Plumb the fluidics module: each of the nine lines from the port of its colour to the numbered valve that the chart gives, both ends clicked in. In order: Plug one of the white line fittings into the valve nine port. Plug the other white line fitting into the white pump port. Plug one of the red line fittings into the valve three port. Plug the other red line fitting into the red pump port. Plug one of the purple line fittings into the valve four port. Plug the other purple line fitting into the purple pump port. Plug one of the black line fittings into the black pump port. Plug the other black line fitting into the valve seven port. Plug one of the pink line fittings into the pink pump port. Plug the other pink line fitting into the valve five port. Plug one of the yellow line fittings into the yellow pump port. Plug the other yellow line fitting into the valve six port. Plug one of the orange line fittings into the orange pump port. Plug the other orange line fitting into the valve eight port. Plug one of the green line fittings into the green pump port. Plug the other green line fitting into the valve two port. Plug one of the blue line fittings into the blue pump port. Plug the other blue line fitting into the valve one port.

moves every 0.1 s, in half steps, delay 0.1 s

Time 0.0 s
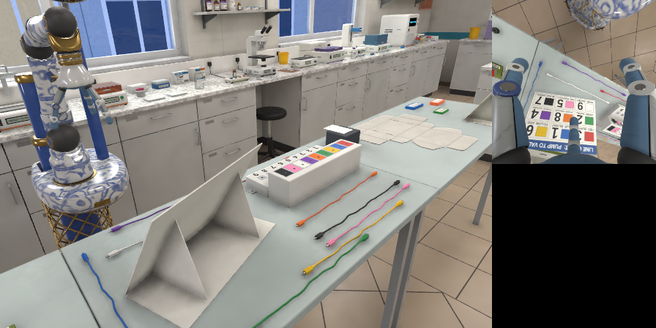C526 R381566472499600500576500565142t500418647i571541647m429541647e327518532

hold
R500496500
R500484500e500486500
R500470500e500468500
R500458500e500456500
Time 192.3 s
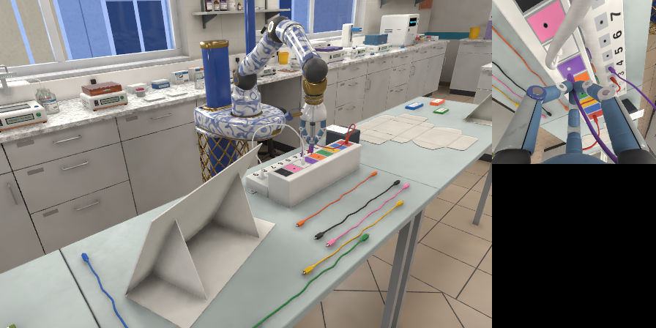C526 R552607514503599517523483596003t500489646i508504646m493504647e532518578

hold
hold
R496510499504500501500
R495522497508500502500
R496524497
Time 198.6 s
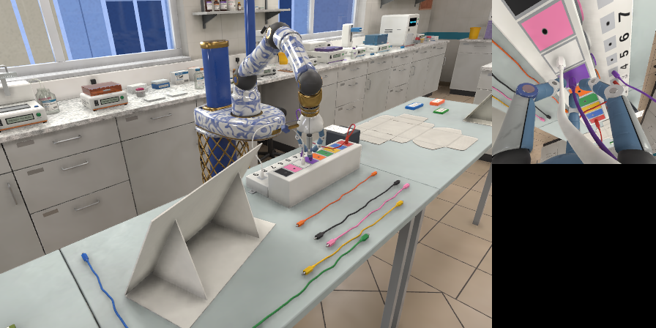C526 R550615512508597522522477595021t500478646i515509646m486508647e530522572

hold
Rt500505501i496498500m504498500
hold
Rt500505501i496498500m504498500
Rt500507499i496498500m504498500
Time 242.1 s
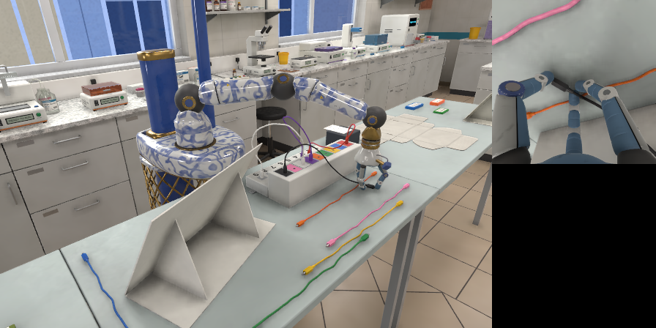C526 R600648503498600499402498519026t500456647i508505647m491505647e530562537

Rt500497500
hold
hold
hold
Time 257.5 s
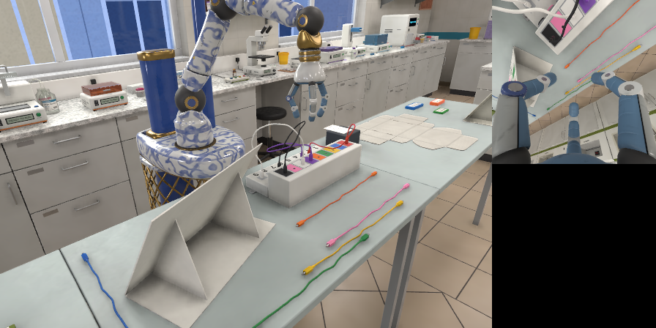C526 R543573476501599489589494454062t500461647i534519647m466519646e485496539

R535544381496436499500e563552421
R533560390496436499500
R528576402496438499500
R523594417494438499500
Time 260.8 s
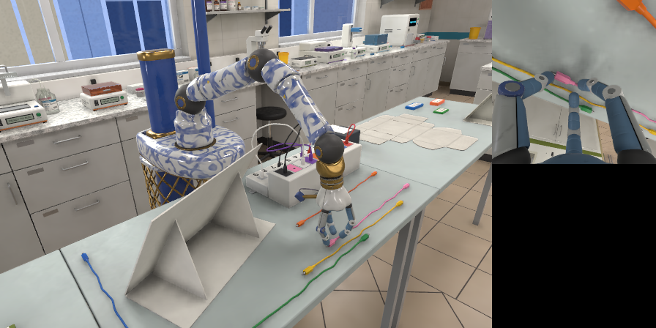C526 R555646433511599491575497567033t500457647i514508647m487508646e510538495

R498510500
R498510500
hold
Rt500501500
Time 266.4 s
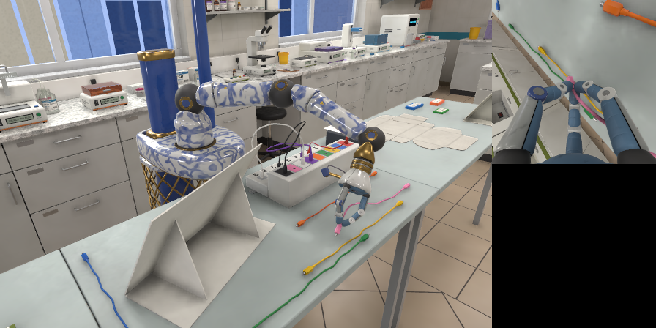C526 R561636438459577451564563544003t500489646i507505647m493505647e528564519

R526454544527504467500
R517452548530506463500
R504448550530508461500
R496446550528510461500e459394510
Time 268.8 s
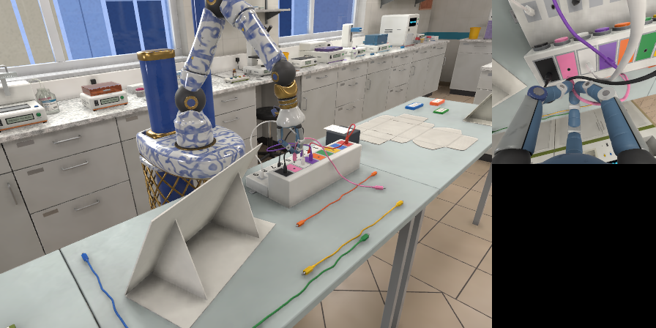C526 R535607498516599500599484499003t500489646i507505647m493505647e479493540

hold
hold
hold
R496512501511500494500
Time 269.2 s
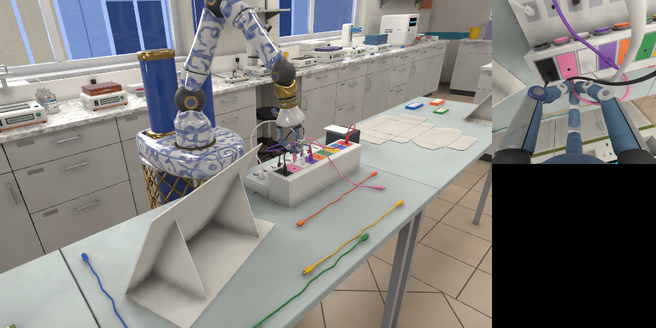C526 R535607498516599500599484499003t500489646i507505647m493505647e479493540

R491524502520498490500
R494524499516498491500
R498516498
R502514498
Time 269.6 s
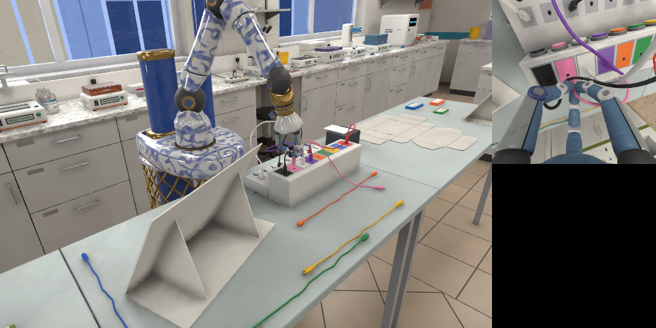C526 R534611498521597510598479498003t500489646i507505647m493505647e480493535

R503514496
R503512495
R503508496
R502510502491502502500e509504518
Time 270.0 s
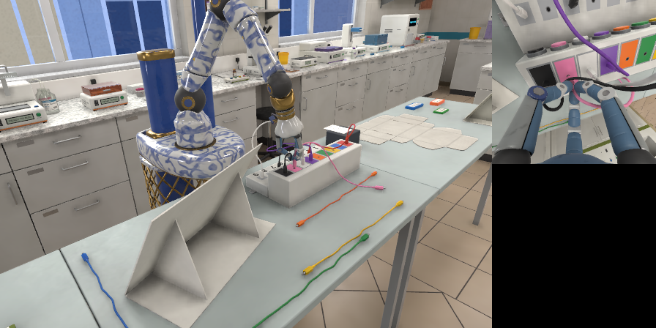C526 R535614498521597510598479498003t500489646i507505647m493505647e483495534

R499514506483502505500
hold
R500506502494500501500t500498501i499499500m500498500
Rt500496502i499497500m500497500
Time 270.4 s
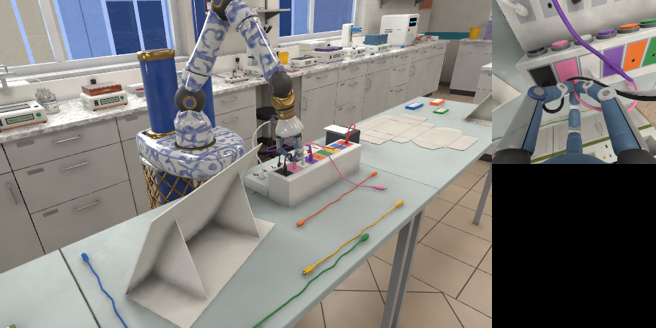C526 R535615498519598502598481499002t500490646i507505647m493505647e484495538

Rt500494503m500496499
Rt500494503i498496499m501495498
Rt500496502i497496498m503495497
Rt500499501m504496497
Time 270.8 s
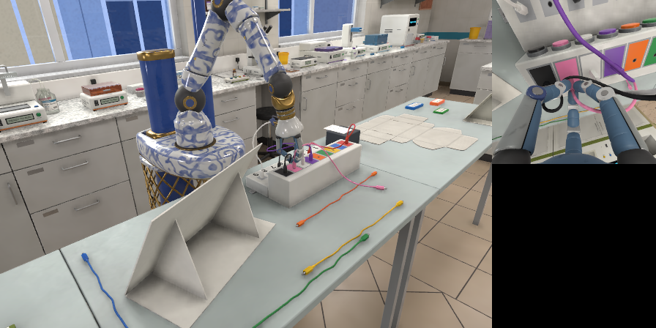C526 R535615498519598501598481499005t500486648i507503647m491503647e484495538

hold
Rt500504498i499502500m501502500
R498502500t500509496i492497496m508498496
R496500501t500509496
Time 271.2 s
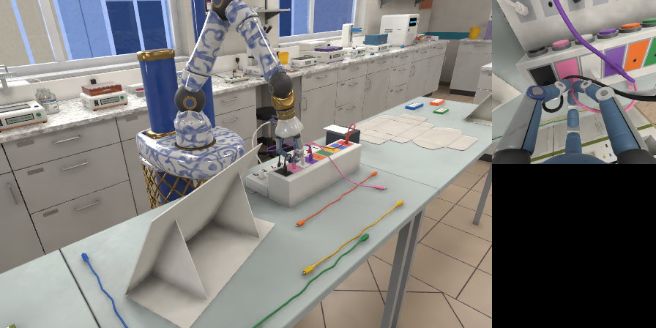C526 R535615498519598501598481499004t500487647i507503647m492504647e484495538

Rt500508496i491495495m509495495
Rt500508496i490494494m510494494
Rt500508496i489494494m511494494
Rt500509496i488493493m512493493
Rt500510495i487493492m513493492
Rt500511495i486492491m514492491
Rt500512494i485491490m515491490
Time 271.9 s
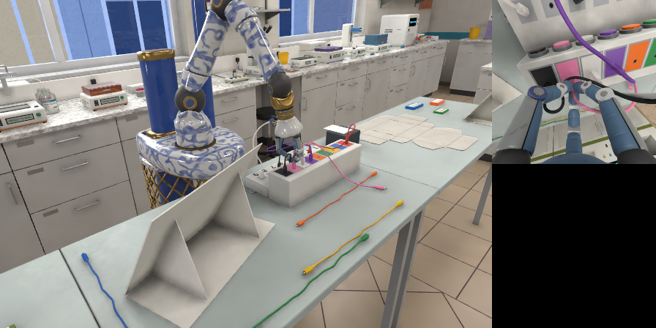C526 R534615498519598501598481499001t500489646i506503647m493504647e483495538

R500500500
R502502500t500513493i483490488m517490489
R502508502t500514493m518490488
R502516502t500515492i482489487m519489487
R500522500i481488486m520488486
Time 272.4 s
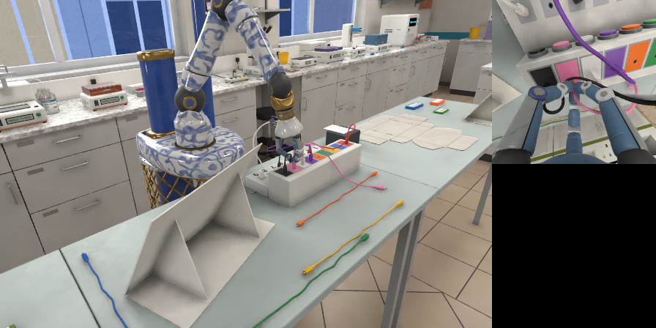C526 R535616499519598501598481499001t500490646i505504646m493505646e484495538

R500524500t500516491i480488485m521487485
R500524500i479487484m521486484
Rt500516491i478485483m522485483
Rt500516491i478484482m523484482
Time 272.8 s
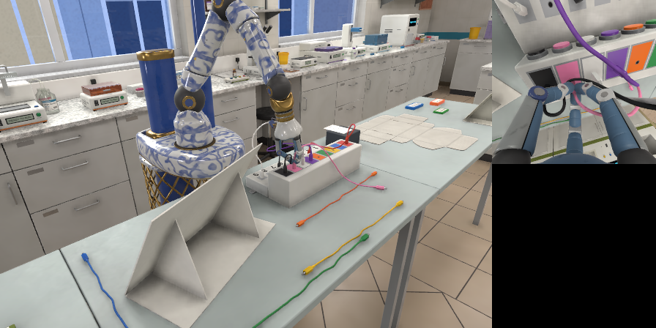C526 R534617499520598501598480499000t500492645i504506646m494507646e485495537

Ri477483481
Rt500517490i476483480m524483480
R502512500502500502500t500516491i477483481m523483482
R502498500i478484482
R502492500t500515492i479484483m522484483
hold
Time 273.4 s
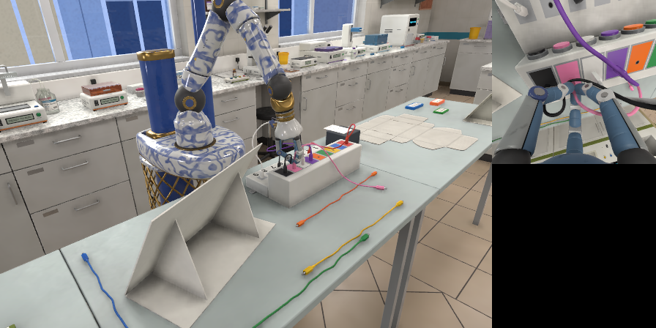C526 R534617499519598501598481499000t500492645i504506646m494506646e484495538

Rt500511494i486488489m515489489
Rt500513493i484487487m517488487
Rt500515491i482486485m520487485
Rt500516491i481485484m521486484
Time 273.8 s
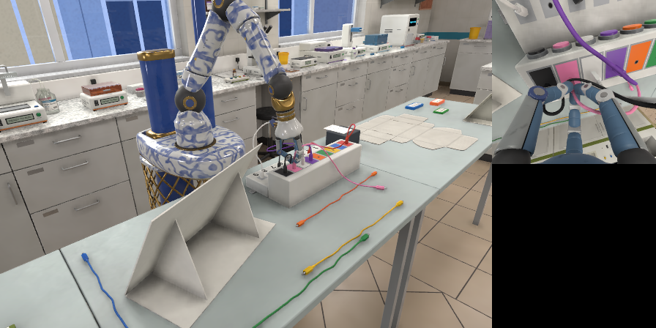C526 R535617499519598501598482499000t500490646i503505646m493505646e484495538

Rt500514492i484487486m518488486
Rt500500497i499496494m504496494
Rt500482501i518507500m485507500
Rt500476501i526512501m477513501
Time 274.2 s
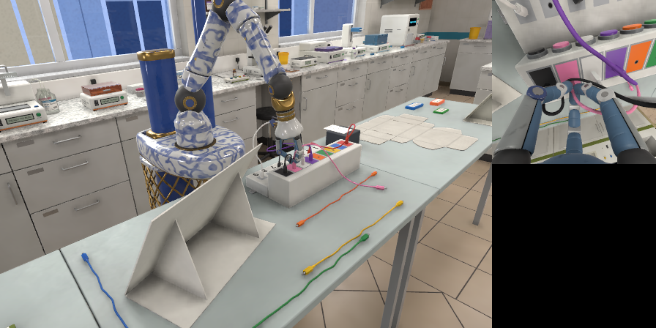C526 R535616499519598502598481499002t500488645i504505645m493505645e484495538

Rt500476501i528514502m475514502
Rt500482500i522512501m486508501
Rt500488500i510505500
Ri501500500
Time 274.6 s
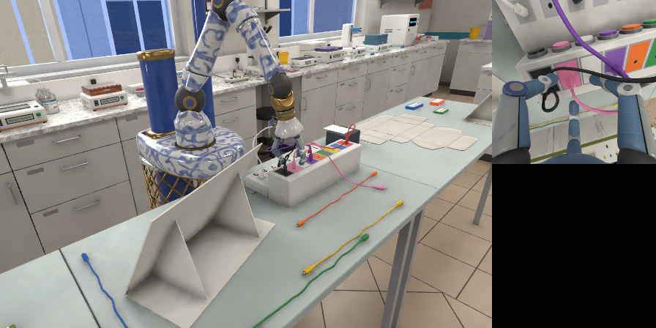C526 R535616499519598502598481499059t500462646i533519646m470518647e484495538

Rt500498500i496498500
Rt500501500
Rt500502500
Rt500503500
Rt500503500
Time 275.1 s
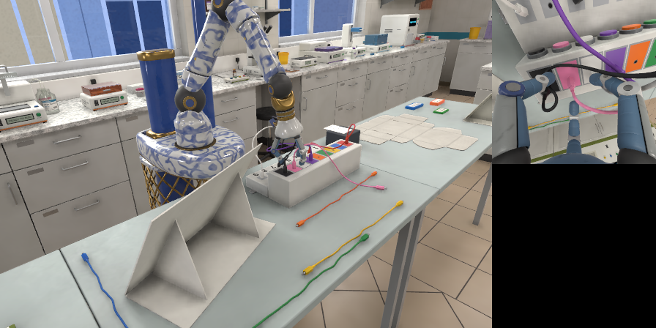C526 R535616499519598502598481499058t500460646i531518646m470518647e484495538

Rt500504500
hold
Rt500503501
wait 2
R498500500
R494498501t500499500
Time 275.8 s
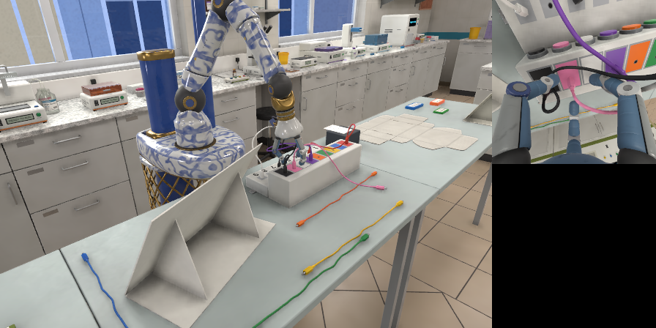C526 R535616499519598502598481499054t500466647i531518646m470518647e484495538

R485494501
R478488500
R474478499
R474460499
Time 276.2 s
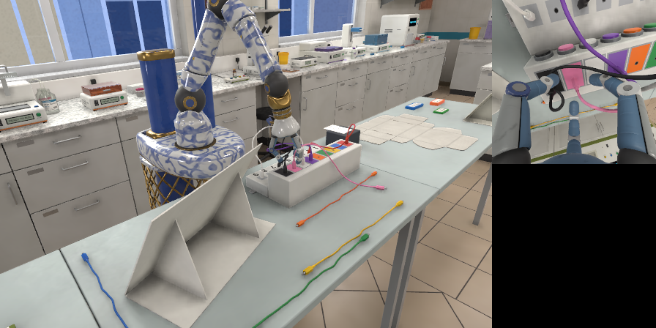C526 R531614499519598501598481499054t500465647i531518646m470518647e481494538

R477440501
R485420501
R494406501
R498398500
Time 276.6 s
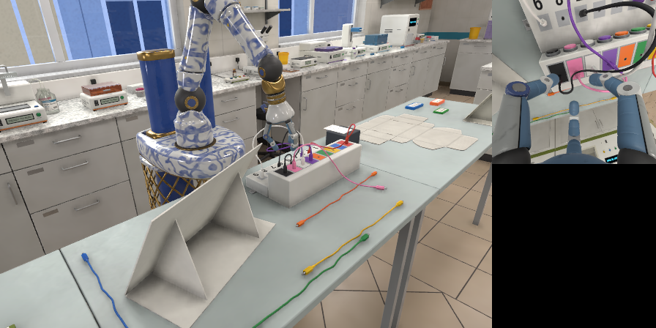C526 R527600499519598502598481499054t500465647i531518646m470518647e467489538

R498400498
R500410498
R500428500
R502448500
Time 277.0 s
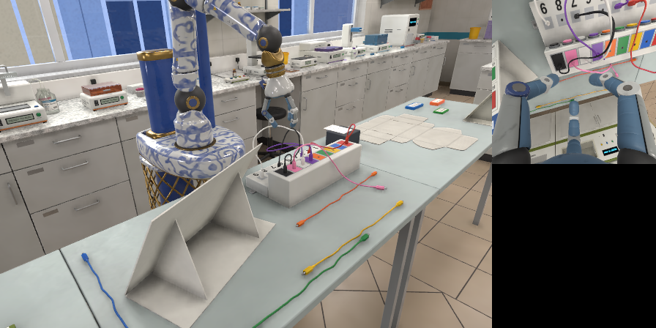C526 R527581499519598501598481499054t500465647i531518646m470518647e451486534

R502470500
R502488500
hold
hold
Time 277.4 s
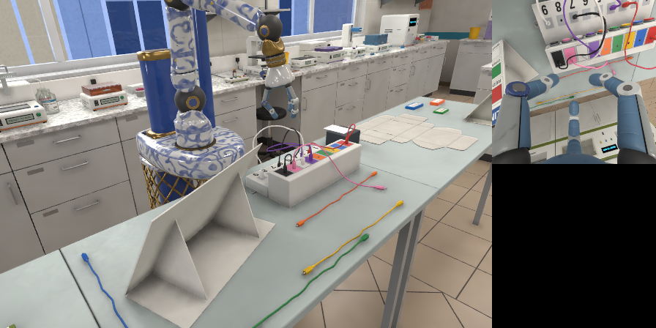C526 R527575499519598501598481499054t500465647i531518646m470518647e447486533

hold
B500506500
B500516500
B499527500
R503500505 B499535500
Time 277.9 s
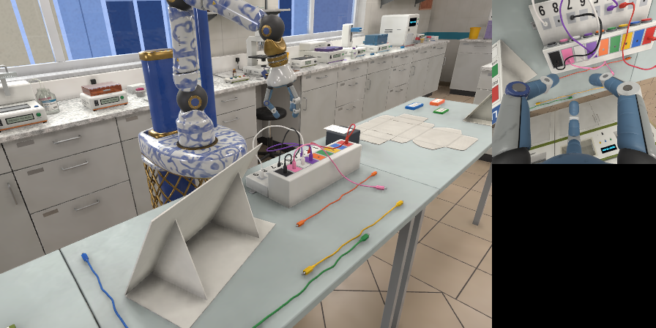C526 R530575501519598502598481499054t500465647i531518646m470518647e449486534

B499539500
B500539500
B500533500
B500524500
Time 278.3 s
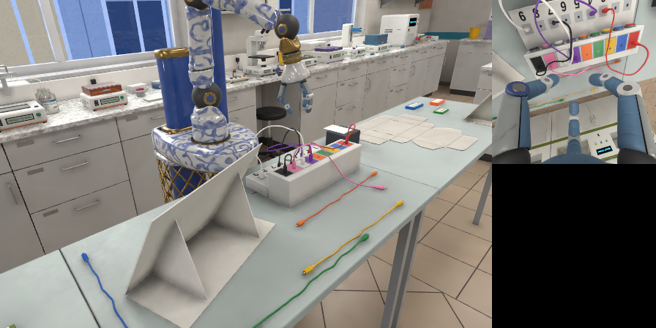C526 R543575512519598501598481499054t500465647i531518646m470518647e461486545

B499513500
hold
hold
hold
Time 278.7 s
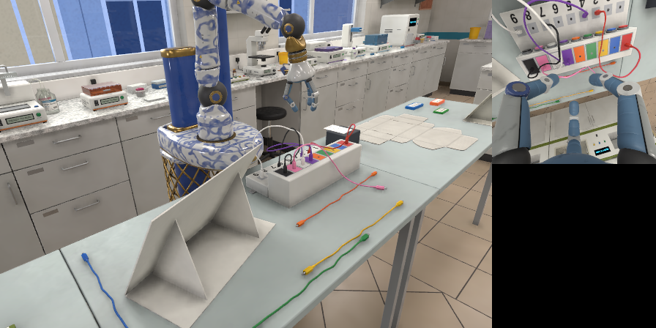C526 R546575516519598501598481499054t500465647i531518646m470518647e466486549

hold
hold
hold
R509502498502510500500
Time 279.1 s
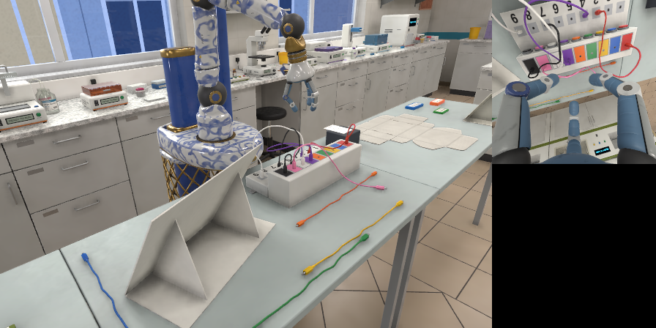C526 R546575515519598501598481499054t500465647i531518646m470518647e465486549

R521502496506524501500
R540506494511542504500
R555508489515560505500
R570510486519576506500
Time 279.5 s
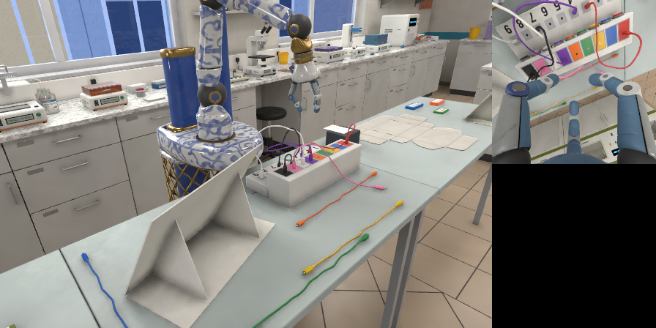C526 R551576514517598503596484476054t500465647i531518646m470518647e473487551

R579512485521586508500
R583516484522592511500
R582520486520592510500e613548517
R580526486518594510500e608556512
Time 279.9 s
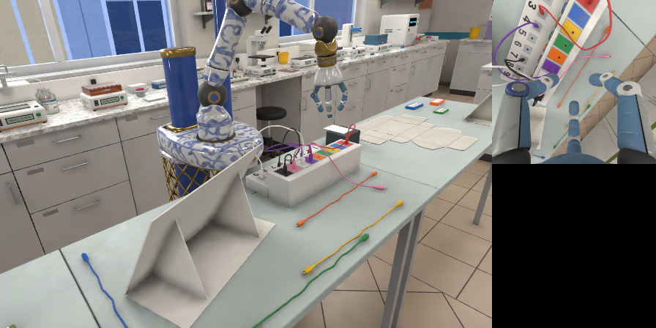C526 R568579511513599508563498422054t500465647i530518646m470518647e496492556

R579530485518594512500e600562502
R577536485518594514500e593568493
R573542484518592514500e584570487
R566548487518592514500e575572483
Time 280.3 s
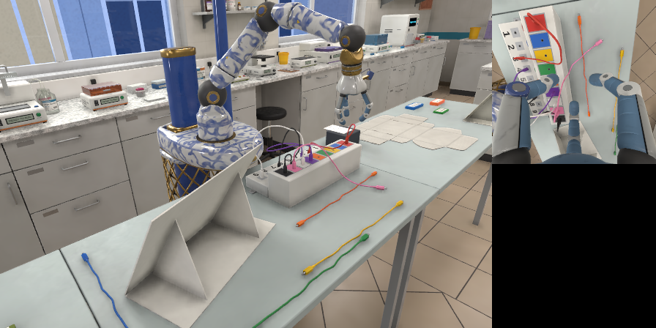C526 R584586508510599512499512401054t500465647i530518646m470518647e519506557

R562554488515594515500
R557560489515594517500
R551566490514594519500
R543570490512594521500
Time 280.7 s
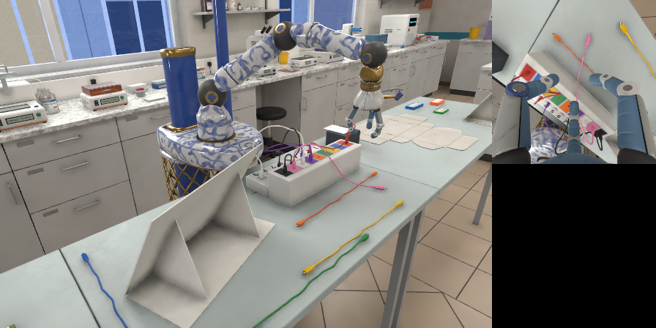C526 R597598506507598517435518426054t500465647i530518646m470518647e533522552

R538574492512594523500
R532578494512592523500
R526584493510590522500e528576475
R520592494508582520500e524576480
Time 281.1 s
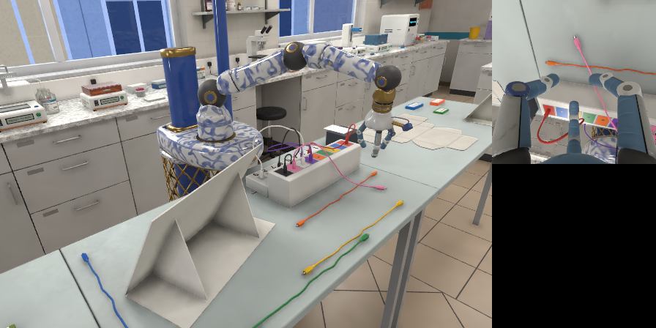C526 R604614504503597522401507485054t500465647i530518646m470518647e542538545

R515598497507570518500
R509594496505552513500
R505586497504534509500
R502564498501516504500
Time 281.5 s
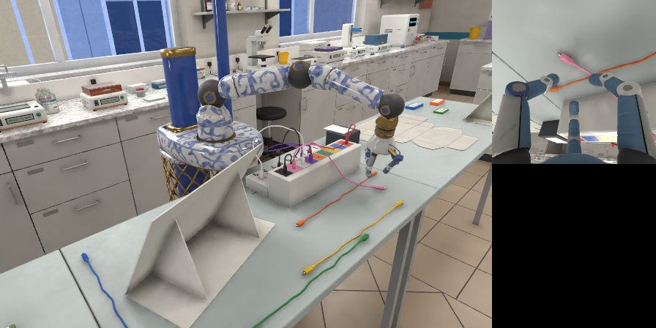C526 R607634503502597525405494530054t500465647i530518646m470518647e546553540

R502540500
R500518500
R500506500
R500500500500502500500
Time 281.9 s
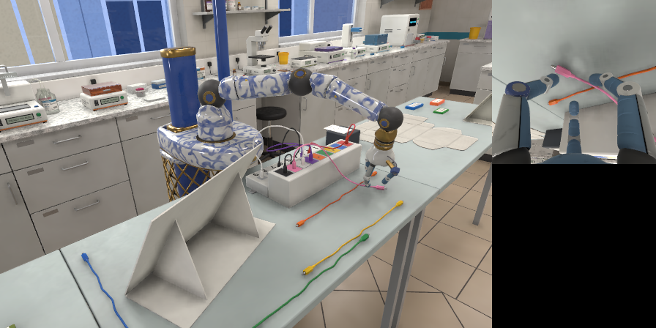C526 R607642503502597525406493533054t500465647i530518646m470518647e546559538

hold
R500498500500500500500
Rt500492500i491495501m509495500
Ri493496502m507496502
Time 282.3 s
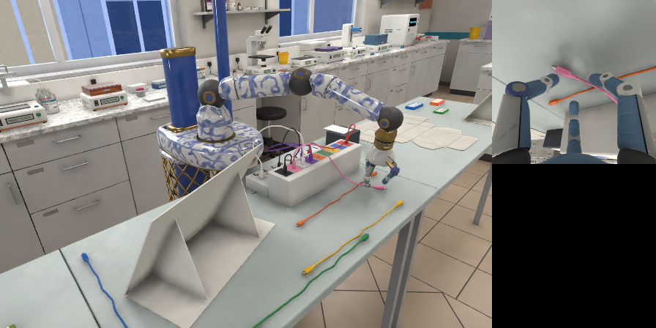C526 R608642503502597525406493534054t500465647i530517646m470518647e546559538

Ri493496502m507496502
Ri491495500m509495500
Ri490494499m511494499
Ri491495498m509495498
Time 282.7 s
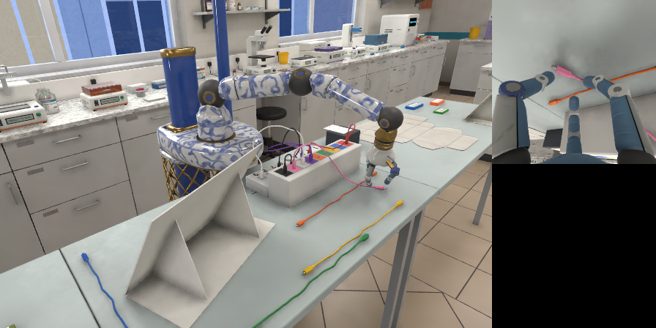C526 R607642503502597525406493534044t500457647i520512648m480512648e546559538

hold
hold
hold
hold
R500506498
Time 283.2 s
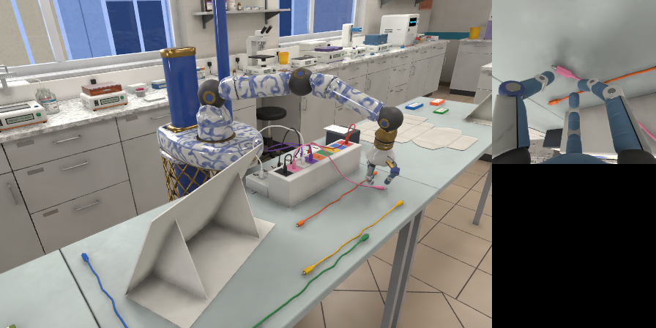C526 R607642503502597525406493534033t500457647i513508647m487508647e546559538

R501512494
R501516496
R498514498
R500514500
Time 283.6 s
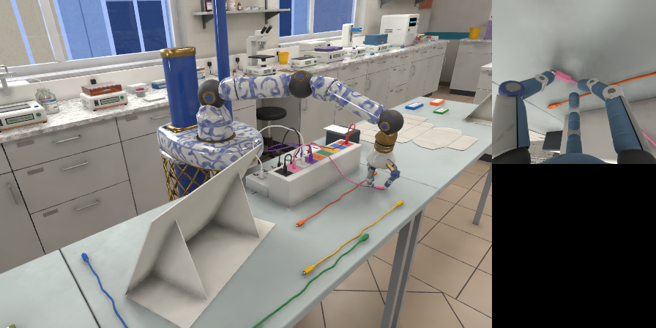C526 R608644503502597525406493534033t500457647i513508647m487508647e546561537

R500514500
R500510500
R498508500t500500499
hold
